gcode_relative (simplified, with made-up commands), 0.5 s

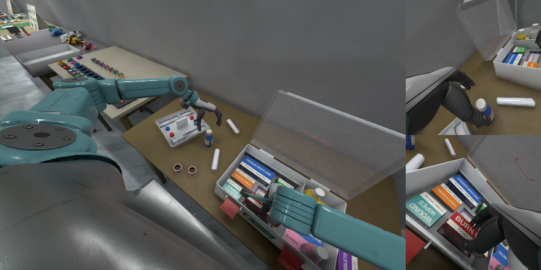R 347 -51 84, -21 -4 -98, 98 -6 -20, 35, tips 15 21 124, 21 71 126, 4 71 126. L 484 287 145, -17 -27 -95, -85 52 0, 78, tips 16 0 125, 21 -93 126, 4 -93 125. Base. Camera 131 47 592, 50 39 -77, 62 -79 0

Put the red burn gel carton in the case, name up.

T1 G91 G1 X-2.3 Y-1.4 Z-8.8 A-0.3 B0.4 C0.0 S20.2
T2 G91 G1 X-0.8 Y-0.6 Z-7.0 A0.0 B0.0 C0.0 S70.9
T2 M100 (thumb) -0.9 -5.0 0.0
T2 M100 (index) 0.0 4.7 0.0
T2 M100 (middle) 0.0 6.0 0.1
